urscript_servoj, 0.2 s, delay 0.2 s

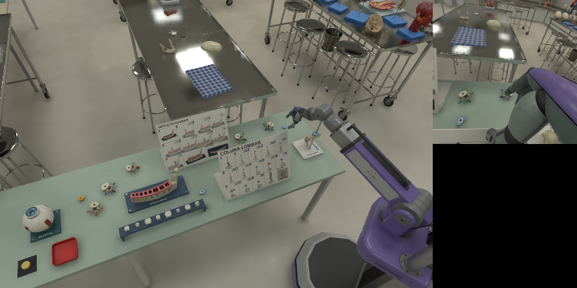R joints 15 107 62 -6 -63 50, 702 -158 338, 36 28 -89, 58 -81 -1, 40, tips 15 7 122, 16 88 123, 6 36 87, -9 32 78, -18 33 70. Torso joints 606. Base. Camera 419 947 1390, 36 -53 -76, -81 -59 3
servoj([0.2549, 1.8620, 0.062, -0.1095, -1.1007, 0.8678])
rq_move(147)
set_thumb([0.015, 0.007, 0.122])
set_index([0.016, 0.088, 0.123])
set_middle([0.006, 0.036, 0.087])
set_ring([-0.009, 0.032, 0.078])
set_little([-0.018, 0.033, 0.070])
set_torso([0.606])
set_base([0.000, 0.000, 0.0000])

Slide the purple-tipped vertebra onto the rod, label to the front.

rq_move(146)
set_middle([0.006, 0.037, 0.086])
set_little([-0.018, 0.032, 0.070])
set_base([0.006, 0.007, 0.0000])
